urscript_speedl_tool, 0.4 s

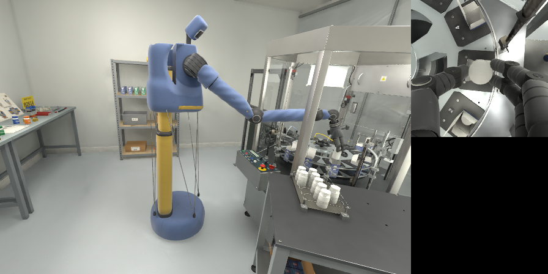R 1006 456 1271, 43 90 0, -24 12 -96, 33, tips 0 -28 176, 15 27 178, -15 28 178. Base. Camera 614, 2 32 95, 100 -6 0

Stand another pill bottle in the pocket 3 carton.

speedl(in_tool([-0.015, 0.029, 0.045, 0.00, 0.00, 0.00]), a=5)
rq_move(224)
set_thumb([0.000, 0.000, 0.000])
set_index([0.000, 0.000, 0.000])
set_middle([0.000, 0.000, 0.000])
set_base([0.000, 0.000, 0.000])
